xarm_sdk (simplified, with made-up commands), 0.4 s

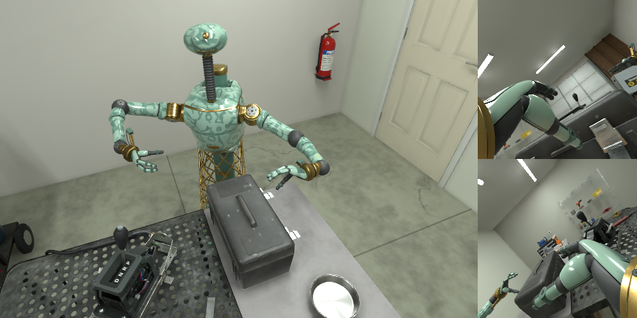R 433 -135 225, -9 100 -3, 99 9 6, 81, tips 13 -10 103, 18 89 104, 3 90 105. L 470 297 176, 41 -78 -47, -37 33 -87, 81, tips 13 9 104, 18 -88 104, 4 -88 106. Camera 1246 292 905, -77 -12 -63, -12 99 -4
right.set_servo_cartesian([432.6, -135.0, 224.5, 119.0, -86.0, 156.2])
right.set_gripper_position(850)
right.move_thumb(12.6, -10.3, 103.3)
right.move_index(17.8, 89.0, 104.3)
right.move_middle(3.4, 89.6, 105.3)
left.set_servo_cartesian([470.4, 297.3, 175.7, -118.5, -9.2, -147.6])
left.set_gripper_position(850)
left.move_thumb(13.1, 9.5, 103.6)
left.move_index(17.7, -87.8, 104.3)
left.move_middle(3.8, -88.1, 105.5)

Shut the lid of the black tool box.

right.set_servo_cartesian([433.2, -135.4, 224.2, 118.6, -86.0, 156.5])
left.set_servo_cartesian([466.4, 301.2, 179.2, -118.5, -9.3, -147.7])
left.move_thumb(12.7, 9.1, 103.9)
left.move_index(17.7, -87.9, 104.3)
left.move_middle(3.8, -88.3, 105.5)
